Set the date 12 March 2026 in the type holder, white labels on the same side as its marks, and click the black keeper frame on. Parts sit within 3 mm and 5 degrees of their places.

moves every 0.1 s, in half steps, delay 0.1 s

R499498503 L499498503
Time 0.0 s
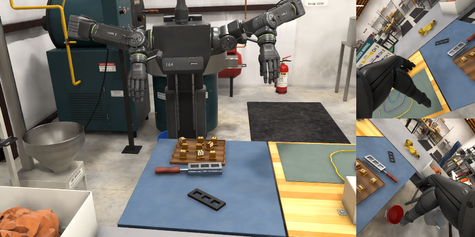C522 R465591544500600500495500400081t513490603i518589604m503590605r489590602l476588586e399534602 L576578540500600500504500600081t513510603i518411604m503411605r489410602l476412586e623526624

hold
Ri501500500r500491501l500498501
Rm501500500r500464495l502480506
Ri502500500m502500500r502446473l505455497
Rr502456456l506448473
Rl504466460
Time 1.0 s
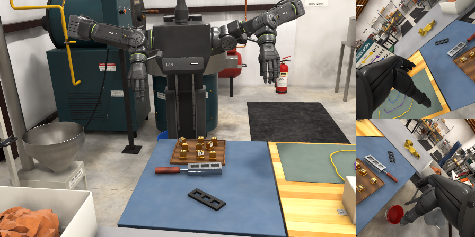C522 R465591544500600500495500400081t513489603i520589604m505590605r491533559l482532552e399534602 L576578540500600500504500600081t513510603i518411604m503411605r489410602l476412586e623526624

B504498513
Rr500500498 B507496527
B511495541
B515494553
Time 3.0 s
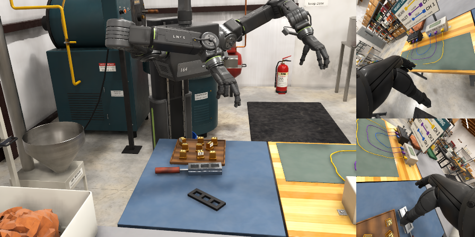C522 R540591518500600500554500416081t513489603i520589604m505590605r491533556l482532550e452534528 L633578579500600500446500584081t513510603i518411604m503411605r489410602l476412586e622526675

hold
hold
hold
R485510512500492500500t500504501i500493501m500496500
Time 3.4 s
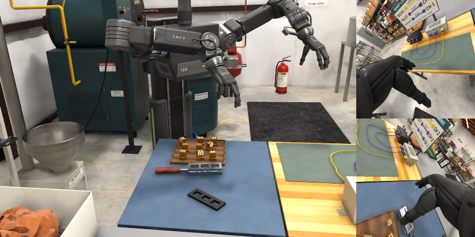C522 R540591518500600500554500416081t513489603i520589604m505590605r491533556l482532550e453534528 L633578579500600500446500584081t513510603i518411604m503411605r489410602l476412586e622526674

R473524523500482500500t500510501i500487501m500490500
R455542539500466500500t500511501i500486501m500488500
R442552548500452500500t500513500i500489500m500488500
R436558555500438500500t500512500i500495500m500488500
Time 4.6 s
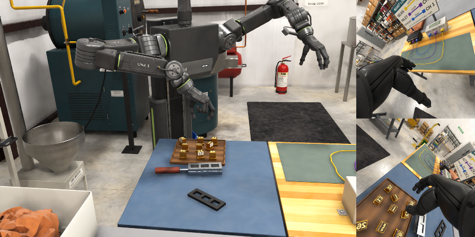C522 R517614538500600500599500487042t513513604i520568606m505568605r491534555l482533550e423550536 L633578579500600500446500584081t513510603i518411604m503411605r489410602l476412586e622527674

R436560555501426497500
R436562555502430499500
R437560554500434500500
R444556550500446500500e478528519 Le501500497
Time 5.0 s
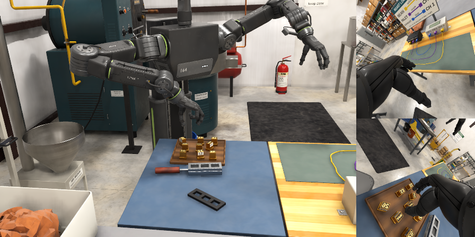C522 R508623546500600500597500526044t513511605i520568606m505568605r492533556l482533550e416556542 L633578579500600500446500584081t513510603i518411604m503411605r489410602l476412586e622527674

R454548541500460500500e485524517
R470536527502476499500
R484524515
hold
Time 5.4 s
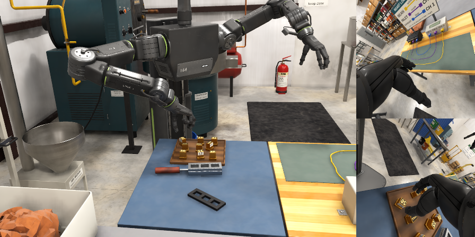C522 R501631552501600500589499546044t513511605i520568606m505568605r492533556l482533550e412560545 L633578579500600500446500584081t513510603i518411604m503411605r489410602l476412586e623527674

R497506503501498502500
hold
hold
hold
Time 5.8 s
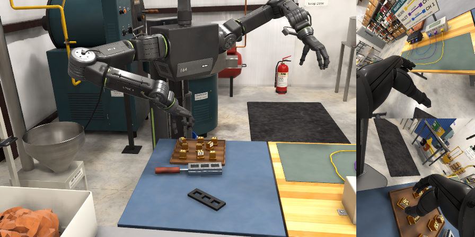C522 R500632552500600500588500548044t513511605i520568606m505568605r492533556l482533550e413560544 L633578579500600500446500584081t513510603i518411604m503411605r489410602l476412586e623527674

hold
hold
hold
R499498503
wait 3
R501514502t500506500i500495500m500495500
R501530504
R501544504498498501500i500495500m500495500
R499548503t500504500i500494500m500495500
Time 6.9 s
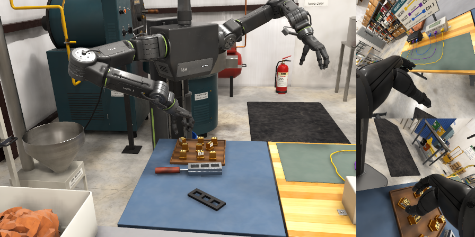C522 R501633552500600500588500547037t513515605i520565606m505565605r492533556l482533550e413561544 L633578579500600500446500584081t513510603i518411604m503411605r489410602l476412586e623527674

R499544503t500504500i500494500m500495500
R499534503t500504500i500494500m500495500e512518493
R499522503t500504500i500494500m500495500
Rt500504500i500494500m500495500
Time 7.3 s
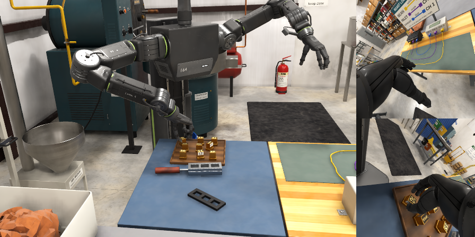C522 R501640553500600500588500548027t513519605i520558606m505559605r492533556l482533550e416562541 L633578579500600500446500584081t513510603i518411604m503411605r489410602l476412586e623527674

R498504501t500504500i500494500m500495500
Rt500505500i500494500m500495500
Rt500505500i500494500m500495500
Rt499500500i500499499m500495500
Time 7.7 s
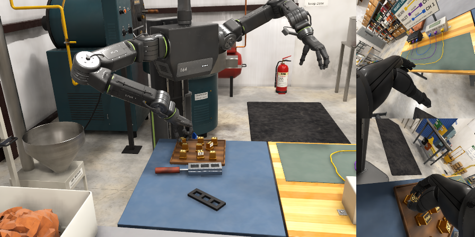C522 R501642553500600500588500548016t513523605i520551606m505552605r492533556l482533550e416564541 L633578579500600500446500584081t513510603i518411604m503411605r489410602l476412586e623527674

Rt500503499i500496499m500499500
Rt500509497i499494498m500498498r500500499l500500499
Rt501516495i499492497m500496497r500500497l500500498
Rt501518495i498491497m500494497l501500498
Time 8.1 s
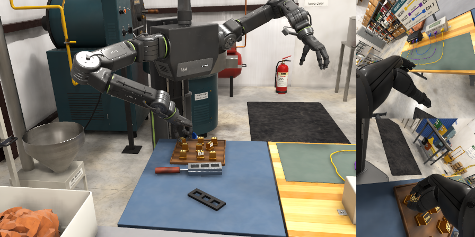C522 R501642553500600500588500548015t513523605i520550606m505551606r492533556l482533550e416564541 L633578579500600500446500584081t513510603i518411604m503411605r489410602l476412586e623527674

Rt502517495l501500498
R499488503m499493497r500500498l501500498
R499474503t503516495r500500498
R501452502i498490497r500500498l500500498
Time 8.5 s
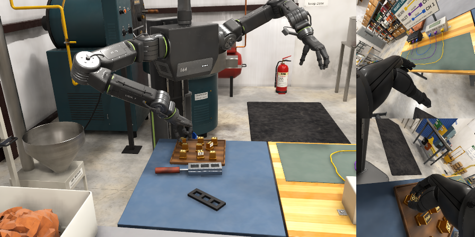C522 R501641553500600500588500548013t512525604i520550606m505551605r492533552l483533547e416563542 L633578579500600500446500584081t513510603i518411604m503411605r489410602l476412586e623527674

R501436497500504500500
R511428479501518502500r500500498l500500498
R520434458501536504500
R530452439503554507500
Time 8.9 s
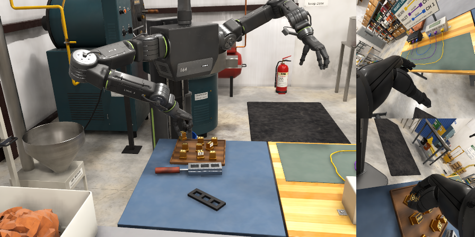C522 R501634552500600500589501546013t513525604i520550606m505551605r492533551l482533546e413562544 L633578579500600500446500584081t513510603i518411604m503411605r489410602l476412586e623527674

R533472431504566509500r500501498l500501499
R535488429505574509500
R533494429505576507500
R532498434507578506500e527492475
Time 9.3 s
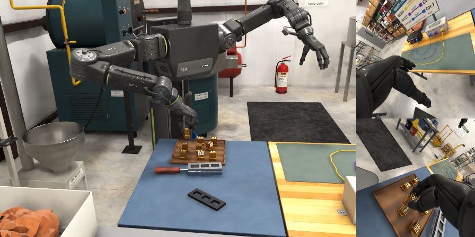C522 R506628542495600503599505517013t513525604i520550606m505551605r492534548l482534544e415560542 L633578579500600500446500584081t513510603i518411604m503411605r489410602l476412586e623526674

R529498437507578506500r500501499l500501499
R529498437507578506500
R527498438507578506500
R528498440508576505500
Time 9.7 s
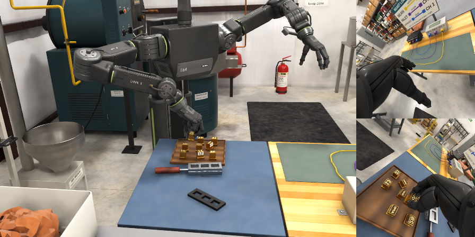C522 R511628531493599510595509471013t513525604i520550606m505551605r492535547l482535543e421560537 L633578579500600500446500584081t513510603i518411604m503411605r489410602l476412586e623527674

R526498440508576503500
R524498441510578503500r499501499
R524500441509578501500
R526500440509578501500e549502472
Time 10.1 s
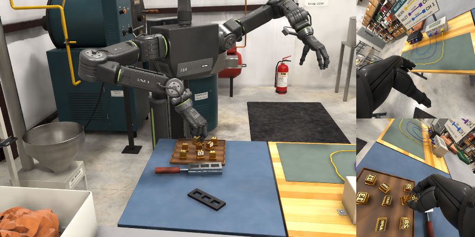C522 R515628522496598517579513440013t513525604i520550606m505551605r492535547l482535543e425560534 L633578579500600500446500584081t513510603i518411604m503411605r489410602l476412586e623527674

R526500439508578499500e554500473
R527498436508578499500
R528500433510578498500
R529502431509576496500
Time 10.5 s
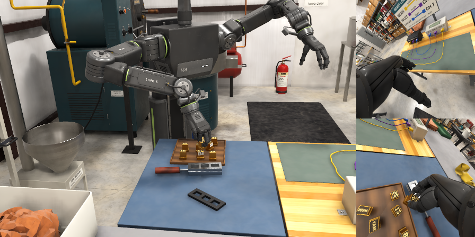C522 R519628513504597522547518414013t513525604i520550606m505551605r491536547l482535543e433560530 L633578579500600500446500584081t513510603i518411604m503411605r489410602l476412586e623527674

R530506428509574495500
R527516436507562495500
R521524449505550496500
R514526469
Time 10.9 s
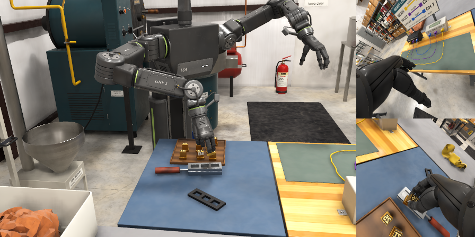C522 R525629501517596524508523403013t513525604i520550606m505551605r491536547l482535543e443562526 L633578579500600500446500584081t513510603i518411604m503411605r489410602l476412586e623527674

R507520484500516500500
hold
hold
hold
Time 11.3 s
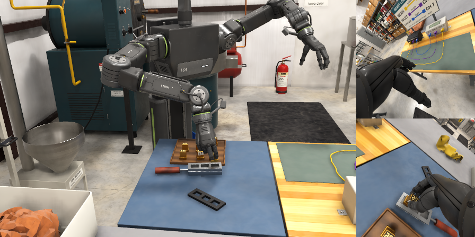C522 R526632498519595523498523403013t513525604i520550606m505551605r491536547l482535543e446564526 L633578579500600500446500584081t513510603i518411604m503411605r489410602l476412586e623527675

hold
R501508502496500501500
R503518501e514502497
R503522501496500501500
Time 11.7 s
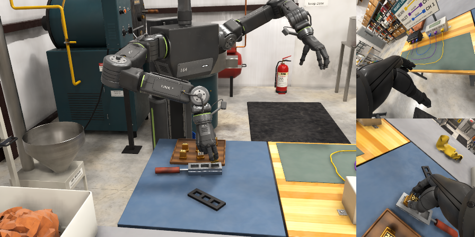C522 R526633498519596522498523403013t513525604i520550606m505551605r491536547l482535543e446564526 L633578579500600500446500584081t513510603i518411604m503411605r489410602l476412586e623527674

R501520502
R498512501
R496506500
R495500498498500501500
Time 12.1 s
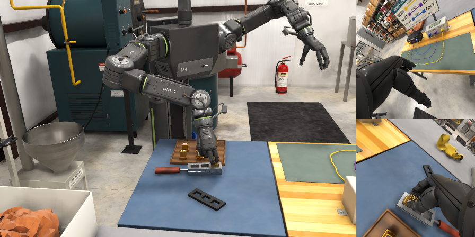C522 R527636498518596521498522402013t513525604i520550606m505551605r491536547l482535543e448565525 L633578579500600500446500584081t513510603i518411604m503411605r489410602l476412586e623526674

R496500500495500504500
R500500504485500512500
R504502509476500522500
R507502512468500529500e558490488
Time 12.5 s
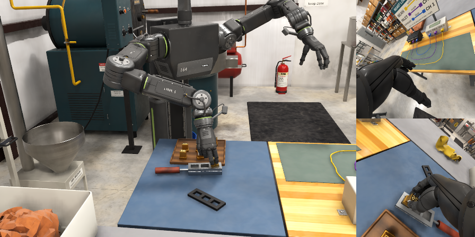C522 R526637497515597517497518402013t513525605i520550606m505551605r491536547l482535543e448565525 L633578579500600500446500584081t513510603i518411604m503411605r489410602l476412586e623526674

R510504513467500530500i498489496m500495498e570484488
R509506512473500523500e565480490
R505508509482500515500e549486494
R502510506e531488497
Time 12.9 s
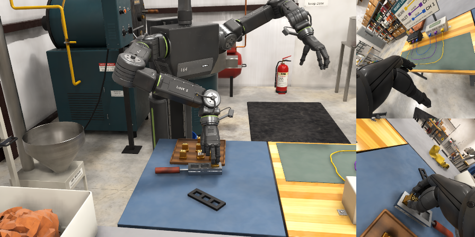C522 R528638499500600500496500400013t513525605i520550606m505551605r491536547l482535543e459562523 L633578579500600500446500584081t513510603i518411604m503411605r489410602l476412586e623527674

R499508503e523488498
R499506503
hold
hold
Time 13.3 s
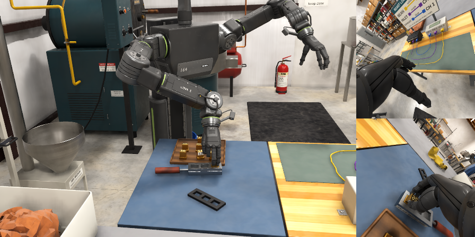C522 R528639499499600499496499400013t513525605i520550606m505551605r491536547l482535543e461561523 L633578579500600500446500584081t513510603i518411604m503411605r489410602l476412586e623527674

R498500501
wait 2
Rt501508498i499495498m500497499
R498498501t500501500i500500501m500499500
Rt500499500i500501500m500501500
R498494501t500499500i500502500m500502500
R498482501t500498500i500502499m500503500
R500468504500498500500t500498500i500503500m500503500
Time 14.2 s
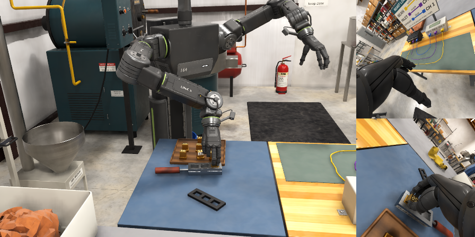C522 R528639499499600499496499400017t513523605i520552607m505552605r491536547l482535543e461561523 L633578579500600500446500584081t513510603i518411604m503411605r489410602l476412586e623527674

R499454520499490503500t500492499i500511499m500508500r500500502l500499502e496460500 Le500498496
R499448541500478504500t500488500i500514499m500512500r500499503l501498503e496448501
R496458568499460509500t500491500m500511500r500498506l501498505e488452502
R496472589499444513500t500496500l500499502e486466503
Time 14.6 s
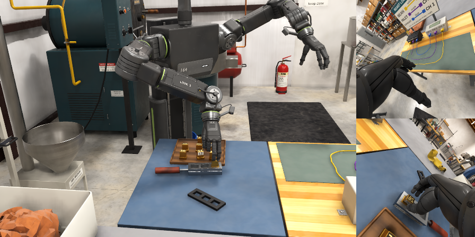C522 R528633501498600498500498400032t513516604i520561606m505560605r491535548l482534544e460556523 L633578579500600500446500584081t513510603i518411604m503411605r489410602l476412586e623527674

R496488600498434518500l500500501e493476503
R497496602496428519500r500500502l500500501e494484502
R497498602495426519500l501499502e501486502
R497500602494426517500r500500502e498496501
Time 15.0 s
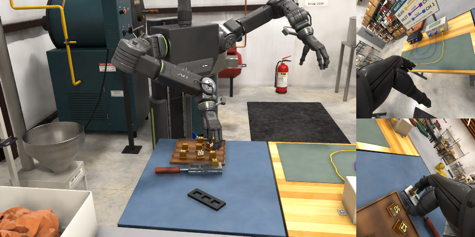C522 R527630515491599495531498405042t513512604i520567605m505567605r491534553l482533547e458551523 L633578579500600500446500584081t513510603i518411604m503411605r489410602l476412586e623527674

R496502605493428516500l501500501
R496506605492432514500l500500501
R496514589494446511500r500500501
R497522570495460508500l500500501
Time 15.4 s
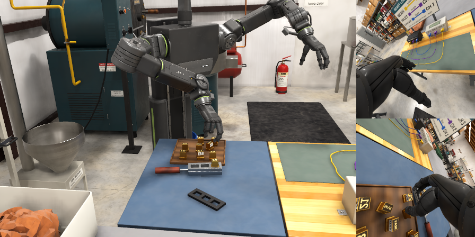C522 R527630532485598485569499427042t513512604i520567605m505567605r491534555l482532549e459551523 L633578579500600500446500584081t513510603i518411604m503411605r489410602l476412586e623527674

R498524544497476503500
R499520524
hold
hold
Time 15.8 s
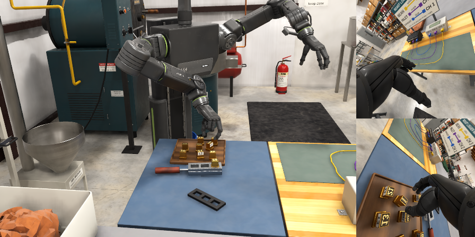C522 R527634539485597481578500437042t513512604i520567605m505567605r491534556l482532550e462553523 L633578579500600500446500584081t513510603i518411604m503411605r489410602l476412586e623527674

R498500501500500500500
R498500501
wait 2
R498510501t500505500i500495500m500495500
R498522501
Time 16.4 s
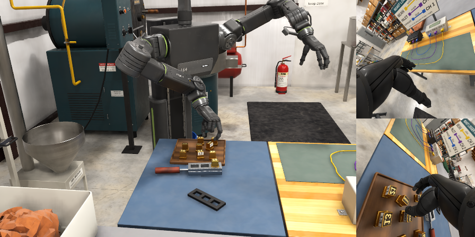C522 R527634539485597481578500437042t513512604i520567605m505567605r491534556l482532550e462554523 L633578579500600500446500584081t513510603i518411604m503411605r489410602l476412586e623527674

R498534501500498500500t500505500i500495500m500495500
R498538501t500504500i500495500m500495500e513524499
R498534501t500504500i500495500m500495500e514516499
R497526503t500504500i500495500m500495500e511514500
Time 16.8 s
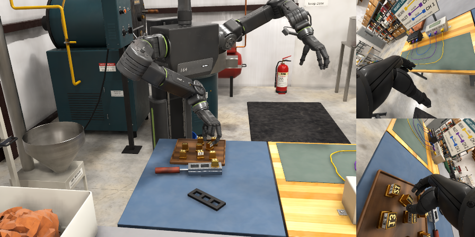C522 R527640539485597481579500438028t513518604i520559605m505559605r491534556l482532550e463558523 L633578579500600500446500584081t513510603i518411604m503411605r489410602l476412586e623527674

R498516501t500504500i500495500m500495500
Rt500504500i500495500m500495500
Rt500504500i500495500m500495500
Rt500504500i500495500m500495500
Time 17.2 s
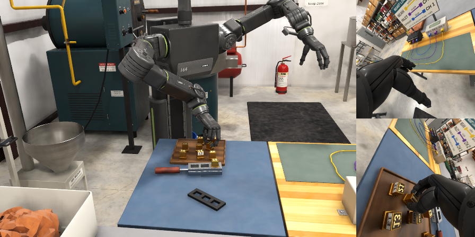C522 R527642539485597481579500438018t513523605i520553605m505553605r491534556l482532550e464559523 L633578579500600500446500584081t513510603i518411604m503411605r489410602l476412586e623527674

R498500501t500505500i500495500m500495500
Rt499500500i500495500m500499500
Rt500506498i499498499m500497498
Rt501512496i499496498m500495497r500500498l501501498
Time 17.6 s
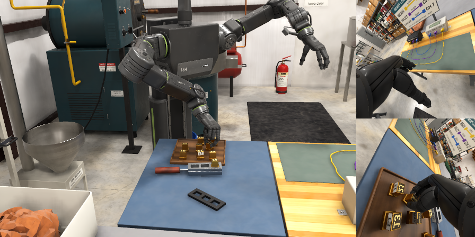C522 R527642539485597481579500438015t513523605i520550606m505551606r491534556l482532550e464559523 L633578579500600500446500584081t513510603i518411604m503411605r489410602l476412586e623527674

Rt502517494i498495497m500493496
Rt502516495i499494497m500493497r500500497
R498496501i499493498l501500498
R498488501t501514496i499492498r500500498
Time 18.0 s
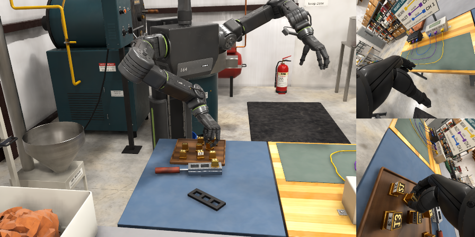C522 R527642539485597481579500438013t513525604i520551605m506551605r491534553l482533548e464559523 L633578579500600500446500584081t513510603i518411604m503411605r489410602l476412586e623527674

R498474501r500500498l500500498
R499452503
R497432499500498500500r500500498l500500498
R495428487499482503500
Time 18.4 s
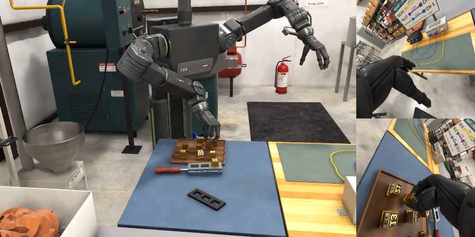C522 R527638539485597481579500438013t513525604i520551605m506551605r492533551l482533546e463557523 L633578579500600500446500584081t513510603i518411604m503411605r489410602l476412586e623527674

R490436474500462504500r500500498l500501498e419458512
R487456460498442507500e393480518
R484472455499430509500e385504523
R484484453497424508500r500501498l500501499e391522527
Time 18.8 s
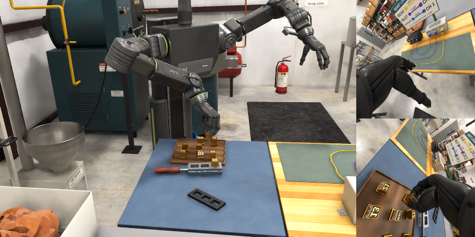C522 R526629535486597478589502455013t513525604i520551605m506551605r492533549l482534544e453551524 L633578579500600500446500584081t513510603i518411604m503411605r489410602l476412586e623527674

R484492453497422508500e406526528
R484496455494422507500e428522526
R485498456494422507500e448508520
R486498458491422505500e465504516
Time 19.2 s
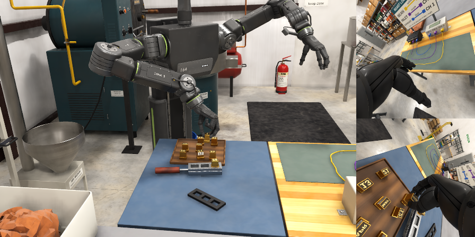C522 R523628527492595471600508500013t513525604i520551605m506551605r492534548l482535543e436554529 L633578579500600500446500584081t513510603i518411604m503411605r489410602l476412586e623527674

R489498459491422504500r500501500e480498510
R489496459491420504500e483502507
R489496461490420502500e491506504
R487498462490420502500e496512501
